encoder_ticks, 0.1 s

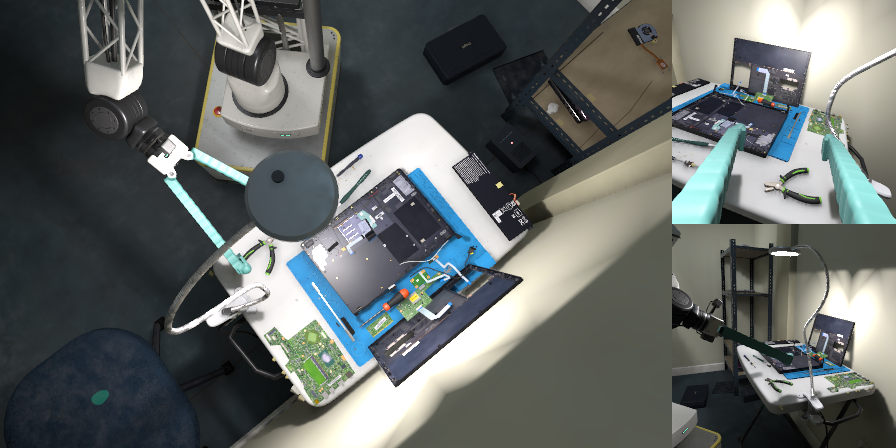R joints 16 -3 138 78 59 51, 643 191 121, 47 74 -48, 85 -52 3, 152. Torso joints 11. Camera 760 383 1074, -17 -3 -98, -12 99 -1
2231,2008,3613,2939,2721,2632,152,11

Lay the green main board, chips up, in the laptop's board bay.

2161,1986,3643,3014,2643,2636,143,11
